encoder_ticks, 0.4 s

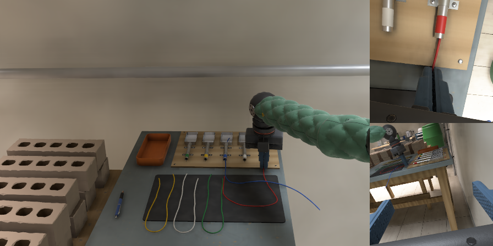R joints -26 13 -11 121 88 -41 100, 474 -51 931, 56 83 -7, 83 -56 -3, 110. L joints 9 56 -22 92 60 -74 148, 666 571 844, 11 -11 -99, -71 -71 0, 2. Torso joints 902. Camera -308 1452 1544, 79 -48 -39, -54 -84 -5
1754,2197,1925,3422,3046,1585,3187,110,2154,2682,1795,3094,2734,1205,3732,2,902

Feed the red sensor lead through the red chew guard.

1753,2197,1925,3422,3045,1585,3187,110,2187,2646,1782,3084,2696,1186,3789,22,902
